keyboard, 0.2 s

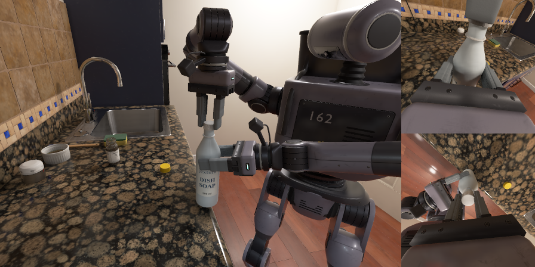R 27 168 468, 0 100 -1, -90 0 43, 30. L 26 267 469, -93 22 29, 30 1 95, 62. Camera 425, 1 39 92, 100 -3 0

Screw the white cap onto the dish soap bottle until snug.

R> f3 x30 L> x10
